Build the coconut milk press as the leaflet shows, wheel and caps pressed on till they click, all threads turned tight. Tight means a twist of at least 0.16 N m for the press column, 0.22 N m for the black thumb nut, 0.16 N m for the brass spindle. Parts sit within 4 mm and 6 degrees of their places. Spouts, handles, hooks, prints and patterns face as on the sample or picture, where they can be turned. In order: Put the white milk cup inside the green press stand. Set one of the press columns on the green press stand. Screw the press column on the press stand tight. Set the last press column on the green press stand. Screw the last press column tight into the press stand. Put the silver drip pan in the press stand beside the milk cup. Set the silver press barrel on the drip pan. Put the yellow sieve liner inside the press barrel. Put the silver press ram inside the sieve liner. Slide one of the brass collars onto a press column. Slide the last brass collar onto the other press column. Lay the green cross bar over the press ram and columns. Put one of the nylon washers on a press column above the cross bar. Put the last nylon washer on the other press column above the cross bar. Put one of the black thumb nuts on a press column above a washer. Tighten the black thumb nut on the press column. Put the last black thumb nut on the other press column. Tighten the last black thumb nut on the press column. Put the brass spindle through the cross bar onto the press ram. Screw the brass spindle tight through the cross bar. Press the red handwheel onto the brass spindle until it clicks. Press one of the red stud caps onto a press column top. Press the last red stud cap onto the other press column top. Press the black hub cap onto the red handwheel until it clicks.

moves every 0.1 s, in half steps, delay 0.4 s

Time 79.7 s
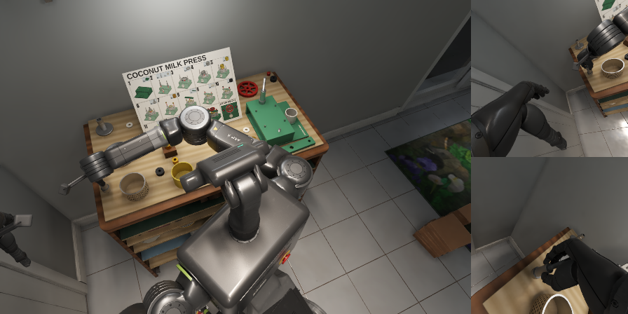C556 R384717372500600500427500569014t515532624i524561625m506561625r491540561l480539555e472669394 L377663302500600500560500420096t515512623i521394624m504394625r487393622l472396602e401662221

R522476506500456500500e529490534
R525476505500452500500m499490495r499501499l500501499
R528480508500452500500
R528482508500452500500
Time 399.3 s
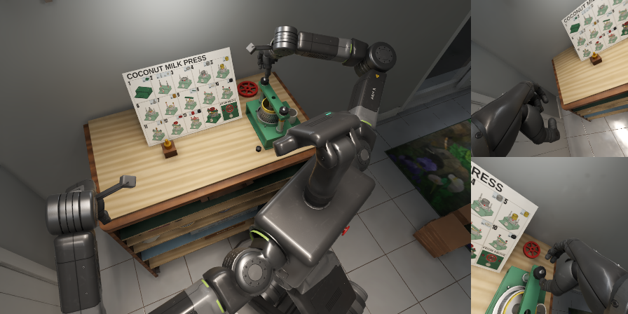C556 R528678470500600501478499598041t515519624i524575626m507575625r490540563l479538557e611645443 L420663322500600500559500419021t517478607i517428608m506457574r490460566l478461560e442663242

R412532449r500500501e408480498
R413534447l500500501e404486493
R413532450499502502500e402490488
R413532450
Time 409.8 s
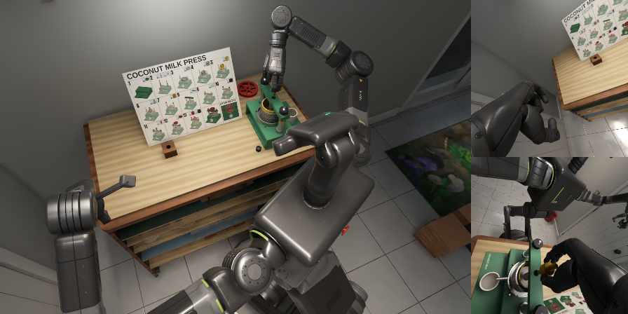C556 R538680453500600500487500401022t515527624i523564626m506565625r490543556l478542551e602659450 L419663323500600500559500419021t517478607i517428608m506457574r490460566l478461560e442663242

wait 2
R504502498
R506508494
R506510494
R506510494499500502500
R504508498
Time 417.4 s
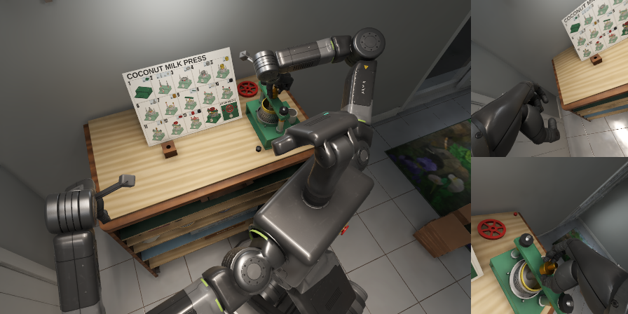C556 R538689452500600501563500577025t515526624i525566626m506567625r490543556l478542551e598633441 L419663323500600500559499419021t517478607i517428608m506457574r490460566l478461560e442663242

R501500498500394500500
R501498498502394501500t500499500i500497499m500499500
R500498500501392503500i500496499m500499500
R500498500501392503500i500495499
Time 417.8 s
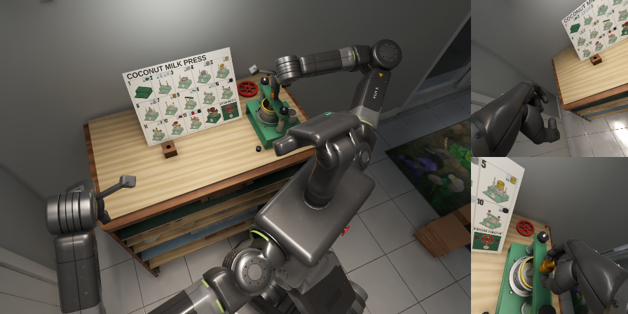C556 R539690452500600499490501600032t513524624i524570626m506571625r490543556l478542551e619646441 L420663323500600500559500419021t517478607i517428608m506457574r490460566l478461560e442663242

R502498501501396503500i499496499
R500498500501396503500i499496499m500498499
R500498500500398500500
R500498500500400500500
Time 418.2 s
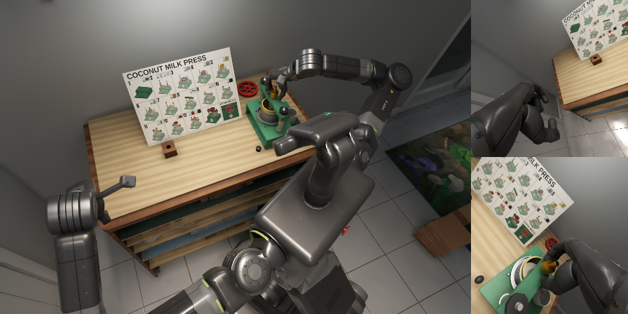C556 R539690451501600499423501564033t513523624i525569625m506571626r490543556l478542551e633664436 L420663323500600500559500419021t517478607i517428608m506457574r490460566l478461560e442663242

R500498500499398502500i500497500m500498499e469468516
R501498503499396502500i500499501
R500498504499394502500i500501501m500498500
R497500501500394500500i500502501
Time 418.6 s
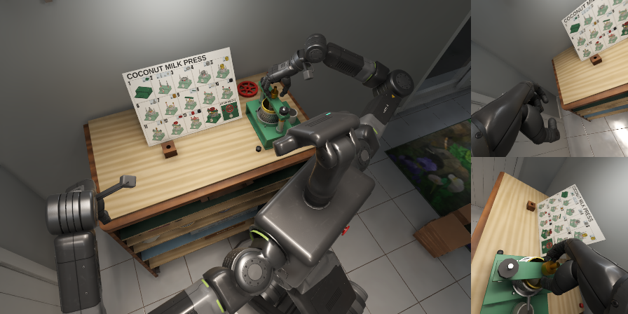C556 R539690452501600500400501502031t513523624i524567625m506571625r490543556l478542551e634666436 L420663322500600500559500419021t517478607i517428608m506457574r490460566l478461560e442663242

R497498501502406501500i500502500e426458526
R497498501499420502500i500502500m500500501r500500501
R500498500499450502500t501500500i500503500m500501500r500499502l500499501
R501500498500480500500r500498506l501498505
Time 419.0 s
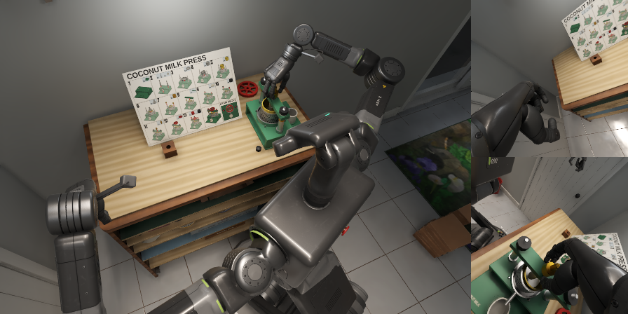C556 R539690452500600500427500432030t513523624i524566625m506569625r490543556l478542551e624658441 L420663323500600500559500419021t517478607i517428608m506457574r490460566l478461560e442663242

Rt501501500m500501500r500499504l500498504
Rt501501500r500499503
Rt501502500i500497500m500499500r500499506l501499505
R502500501500504500500t501505500i500494500m500495500
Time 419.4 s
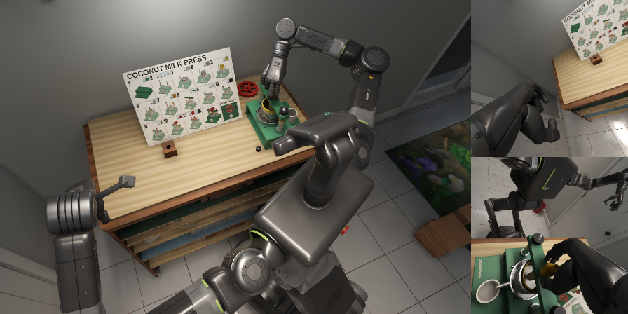C556 R538690452500600499468499405032t514523624i524570626m506569625r490542558l478541552e611652445 L419663323500600500559500419021t517478607i517428608m506457574r490460566l478461560e442663242

R502500501501508498500
R500498500503522499500t501500500i500494500m500495500
R500498500502538501500i500494500m500500499
R503498499500564500500i500494500
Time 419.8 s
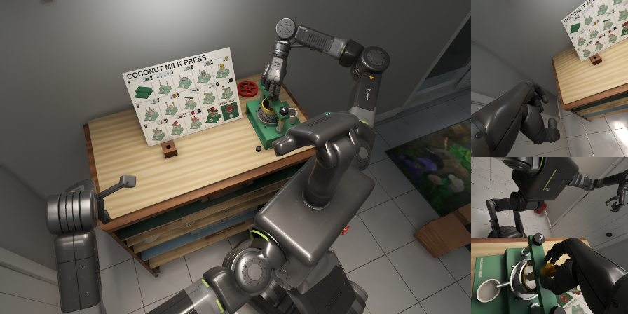C556 R539690452500600499467499406029t514524624i524568626m506568625r490540565l479539558e611652445 L420663323500600500559500419021t517478607i517428608m506457574r490460566l478461560e442663242

R503500499500590500500t501507499i499497499m500496499e572532473
R502500501502602501500t501515497i498494497m500492498r500500497l500500498
R501500503501604503500t502522494i498491496m499487496
R501500503499606502500i498490496m499486495r500500497l501500497
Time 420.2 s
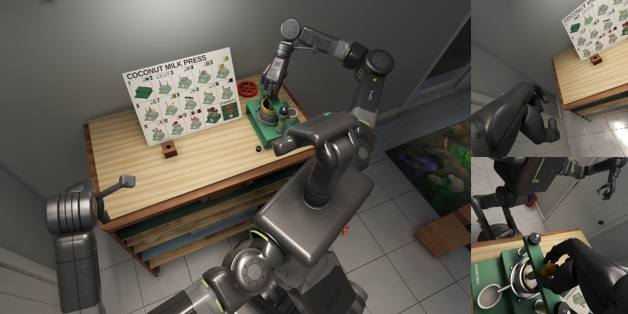C556 R539690452500600500448501415026t515524624i525562626m506567625r490540566l479539559e615654444 L419663323500600500559500419021t517478607i517428608m506457574r490460566l478461560e442663242

R500500504500606500500t501517495r500500497l501501497
R501500505500602500500t501516495
R504500505502604501500r500500497l500500498
R505500503501604498500r500500497l500500498
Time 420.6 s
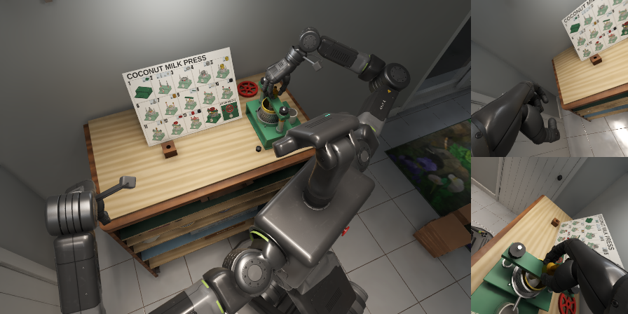C556 R539690451500600500404500474020t516530624i524561625m506568626r490540564l479539558e630662438 L420663322500600500559500419021t517478607i517428608m506457574r490460566l478461560e442663242

R507500504501606498500e474454512
R507500504501608498500t500515495m499484494r500501497l500501498e458430519
R510500503501608498500e436418522
R511500502499608497500e419412522
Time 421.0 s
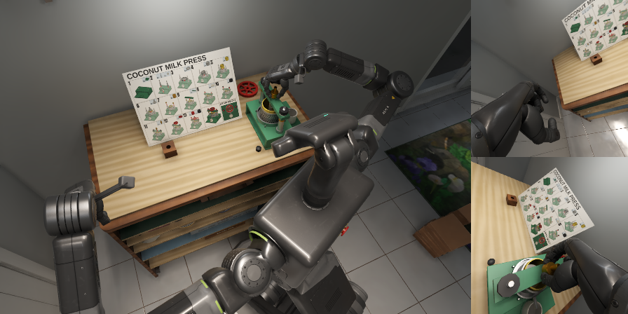C556 R538690451500600500417500556019t516531624i524562625m506568626r490540560l479540554e634666436 L419663322500600500559500420021t517478607i517428608m506457574r490460566l478461560e442663242

R512500500499608497500t498515495r500501498l500501499e408414517
R513500498499608497500e402422511
R512500496498606496500e403438507
R513500494499596495500t496515495r500502499l500501499e415454502
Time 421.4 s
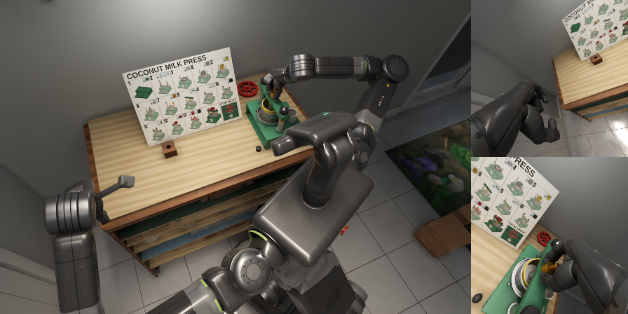C556 R537690452499600500471500596020t518531624i524562625m506568626r490541558l478540552e626654439 L419663323500600500559499419021t517478607i517428608m506457574r490460566l478461560e442663242

R511500493499584495500e429458494
R512500491498556496500e457466490
R511498490t494516495m500486495
hold
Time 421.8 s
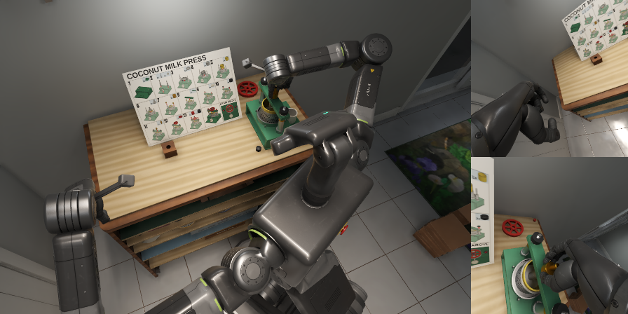C556 R537690453498600501554500584020t519530624i525562625m506567626r490542556l478542551e602636442 L419664323500600499559499419021t517478607i517428608m506457574r490460566l478461560e442663242

hold
R504498498500500500500
Rt492516495m499487495
hold
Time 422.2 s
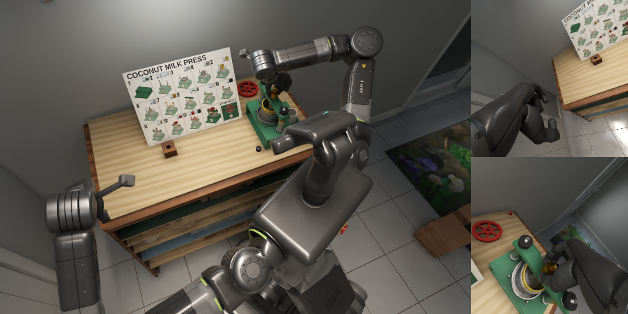C556 R537690453499600501573500568020t519529624i525562625m507566626r490543556l478542551e597632441 L419663323500600500559499419021t517478607i517428608m506457574r490460566l478461560e442663242

Rt494517494i498492497
hold
R503498499500500500500
hold
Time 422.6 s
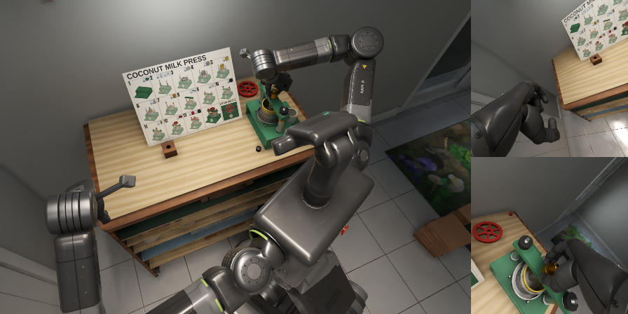C556 R537690453498600502573501568020t517529624i524561625m507566626r490543556l478542551e597632441 L419663323500600500559500419021t517478607i517428608m506457574r490460566l478461560e442663242

hold
hold
R503498499500500500500
Rt498518494i499494498
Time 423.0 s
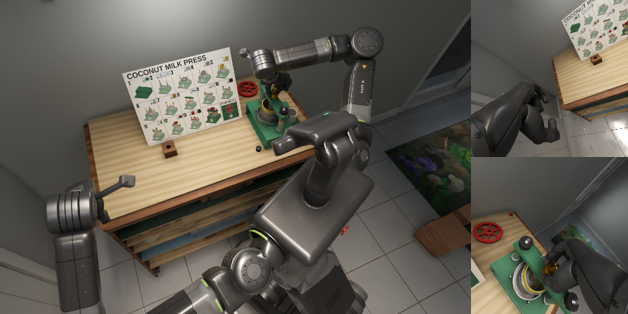C556 R537690454497600502574501568020t514528624i524560624m507566626r490543556l478542551e597632441 L419663323500600500559500419021t517478607i517428608m506457574r490460566l478461560e442663242

hold
hold
R508498491498494496500t500513496i499497499m499491496
R512500484495488492500t500504499i500499500m500497499
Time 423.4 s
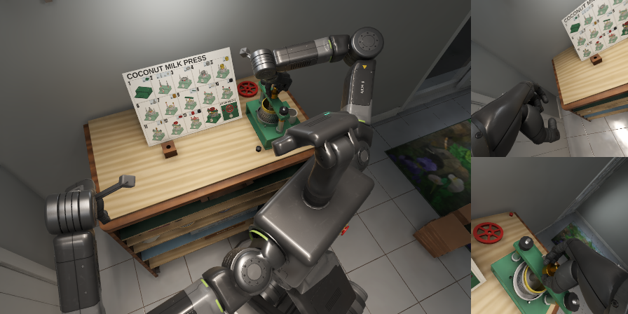C556 R537690454496600502574501568020t513528624i523559624m507566626r490543556l478542551e597632441 L419663323500600500559500419021t517478607i517428608m506457574r490460566l478461560e442663242

R511500486497474493500t499499500i500500499m500501500
R510498487499456495500t497498500i499500499
R512500488499428497500t496497500i499500499m500501500
R509500493498406499500t498498500i499499500m500502500e583542498
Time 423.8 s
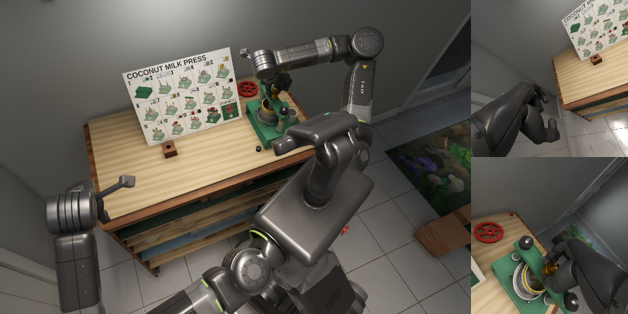C556 R537690453498600502572501569020t515528624i524560625m507567626r490543556l478542551e597632441 L419663323500600500559499419021t517478607i517428608m506457574r490460566l478461560e442663242

R507500497498396499500t500497500i499498499m500503500e595558494
R502500497498392499500t500498500m500502500
R499500497500392500500t500499500i498495498
R501500498500392500500i498493498
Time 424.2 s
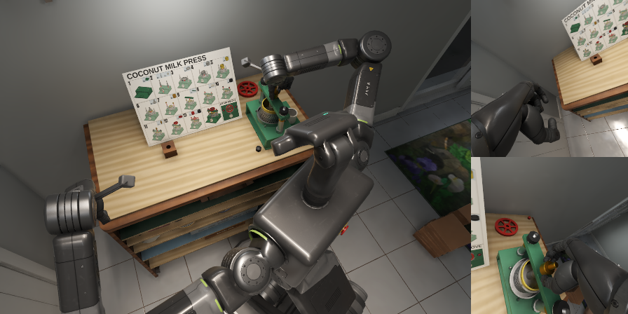C556 R538690452500600500530500595028t513526624i525567625m507569626r490543556l478542551e609638441 L419663322500600500559500419021t517478607i517428608m506457574r490460566l478461560e442663242

R501500498500392500500i499492498
R502498497502392501500i499491498
R502498497502394501500i499491498
R503500499500396500500i499490498
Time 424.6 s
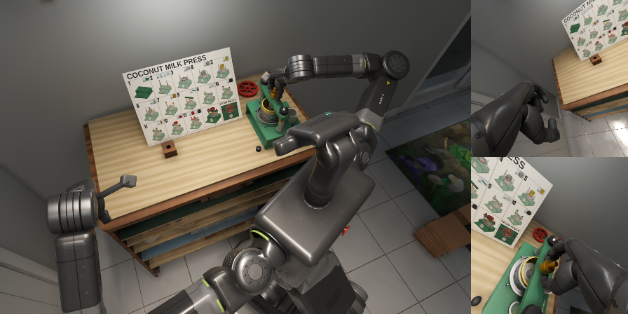C556 R539690452500600499462501593031t513524624i524569625m507571626r490543556l478542551e624651439 L420663323500600500559500419021t517478607i517428608m506457574r490460566l478461560e442663242

R503500499500398500500
R502500501500398500500i499491498
R503498502500396500500i499491498
R502498504499394502500e453452523
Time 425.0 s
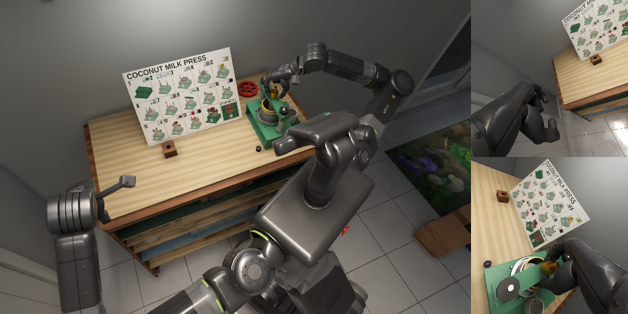C556 R539690452501600500405501531030t513524624i523567625m507571626r490543556l478542551e635667435 L420663322500600500559500419021t517478607i517428608m506457574r490460566l478461560e442663242

R501500503499394502500
R501498503500394500500i499494498
R501500503500402500500
R500500504500418500500i500496498
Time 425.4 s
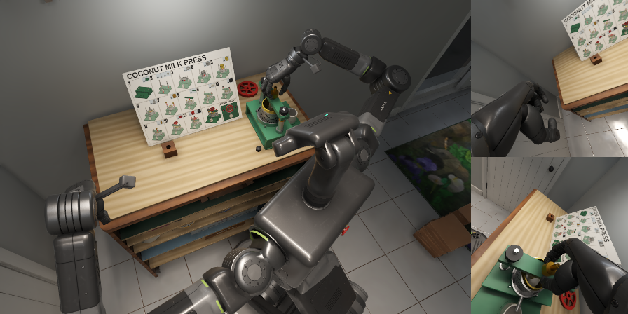C556 R539690451501600500410501456028t513524624i524563625m507571626r490543556l478542551e628661439 L420663322500600500559500419021t517478607i517428608m506457574r490460566l478461560e442663242

R501500503498448499500
Ri500497498
R502498501500494500500
Ri499498499e498494499
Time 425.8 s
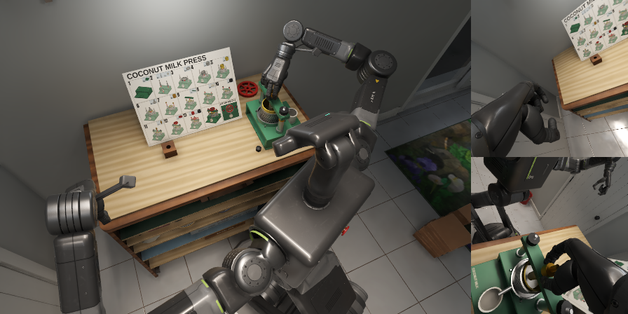C556 R539690452500600501453500412028t513524624i523561624m507571626r490543556l478542551e617654444 L419663322500600500559500419021t517478607i517428608m506457574r490460566l478461560e442663242

Ri499499500
hold
Rt502502500i500504501m499497499r500497507l501497506
R499500502500504500500t502505501i500505502m499494500r500497511l501497509
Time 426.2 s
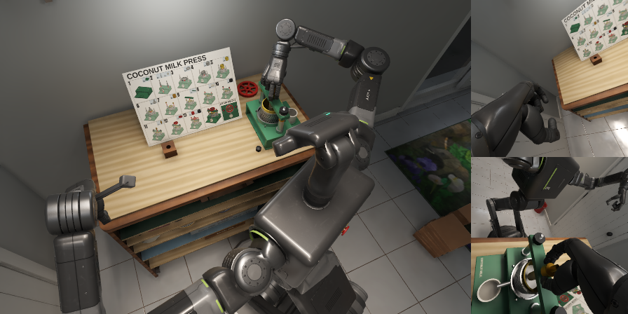C556 R539690452500600500468500405028t513523624i524562623m507571626r490543556l478542551e611652445 L420663323500600500559500419021t517478607i517428608m506457574r490460566l478461560e442663242

R499500502500508500500i500505502
R500498500500522500500t501499500i500503501m500495500
R501498498500538500500t500504499i500499500m500498499r500500501
R501500498500564500500t501512497i500495499m500494498r500500498l500500499
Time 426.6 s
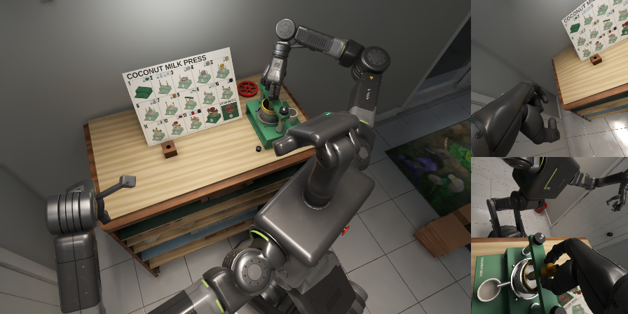C556 R539690452500600500467500406028t514524624i523565624m506568625r490541561l478539556e611652445 L420663323500600500559500419021t517478607i517428608m506457574r490460566l478461560e442663242

R502500501500588500500t502519495i499492498m499492496r500500497l501500497e572530473
R503498499499602502500t503519495i499493498m499491497r500500497
R503498499499606502500t503519495i499492498m499489496r500500497l501501497
R501498498500604500500t503520494i499491497m500488495r500500497
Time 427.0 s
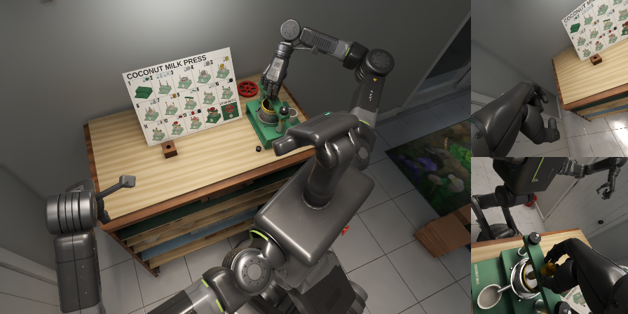C556 R538690452501600500441501419025t514526624i523566625m506566626r490540566l479539559e618655443 L419663323500600500559500419021t517478607i517428608m506457574r490460566l478461560e442663242

R501498498500602500500r500500497l500500498
R501500498500602500500i499490497m500487495r500500497l500500498
R501498498500602500500l500500498
R503498499501600498500r500501497l500501498
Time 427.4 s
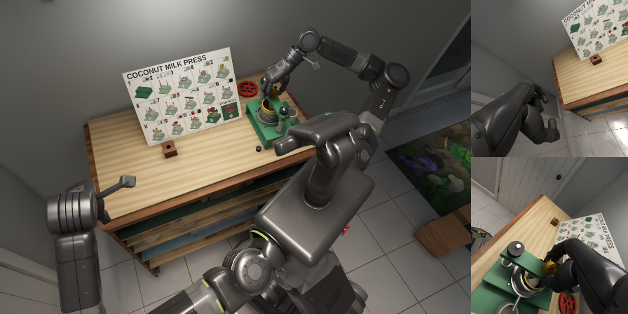C556 R539690452500600500404500473022t514529624i523566625m506567626r490540562l479540556e630662438 L420663322500600500559500419021t517478607i517428608m506457574r490460566l478461560e442663242

R503500499501602498500e477462512
R504500498501604498500
R504498498501604498500r499501498l500501498e441418521
R503500499501604498500
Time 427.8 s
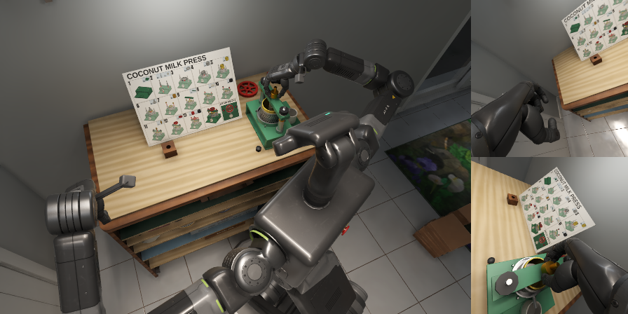C556 R538691452500600499411500546022t515529624i524566625m506567626r490540559l479540554e635667435 L419663323500600500559500419021t517478607i517428608m506457574r490460566l478461560e442663242

R504500498499608497500
R504498498499606497500t501518494r500502499e399418512
R504500498499606497500
R504498498499600497500
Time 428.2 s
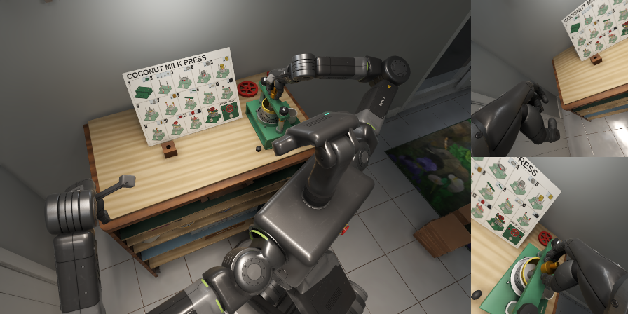C556 R538691452499600500477500597022t516530624i524566625m506567626r490542556l478541551e623651440 L419663323500600500559500419021t517478607i517428608m506457574r490460566l478461560e442663242

R505498496499588497500e424462499
R507498497499564497500e449466492
R507498497499530497500
hold
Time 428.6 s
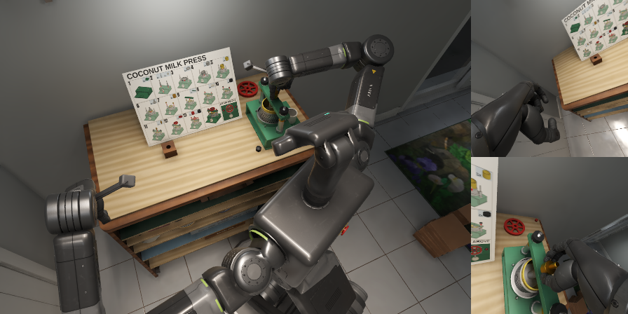C556 R538691452499600500551501586022t516529624i524566625m506567626r490543556l478542551e603637442 L419663323500600500559500419021t517478607i517428608m506457574r490460566l478461560e442663242

hold
hold
R503498499500500500500t499519494
hold
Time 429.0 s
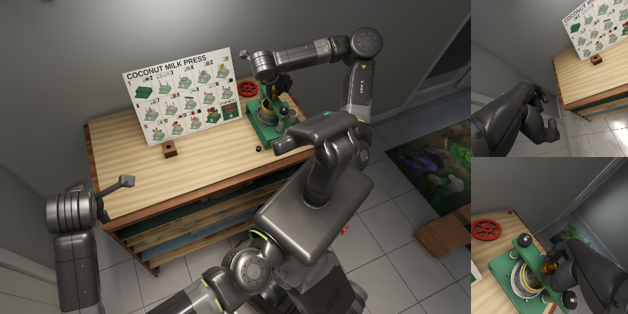C556 R538691452499600501573500568022t517529624i524566625m506566626r490543556l478542551e597633442 L419663323500600500559500419021t517478607i517428608m506457574r490460566l478461560e442663242

hold
hold
R503498499500500500500
hold
hold
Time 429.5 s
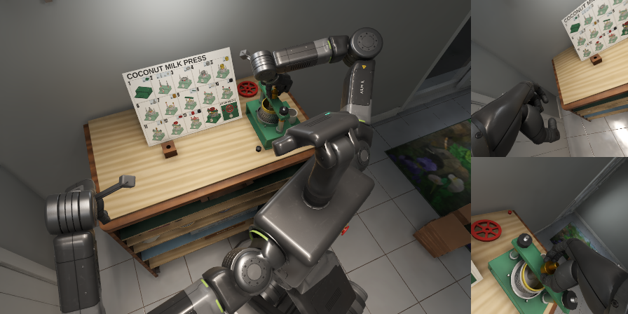C556 R538691452499600501574500568022t516529624i524565625m506566626r490543556l478542551e597633442 L419663323500600500559500419021t517478607i517428608m506457574r490460566l478461560e442663242

hold
R504498498498496499500t499514496i498493498m500492497
R505498496498490496500t500504499i500498499m500498499
R505498496499474497500t500499500i500501500m500501500
R505498496500456500500t499499500i500501500m500501500
R505498496500430500500t498498500i500501500m500502500
R503498499500408500500t499498500i500501500m500502500e581538497
R502500501500396500500t500497500i500501500m500503500
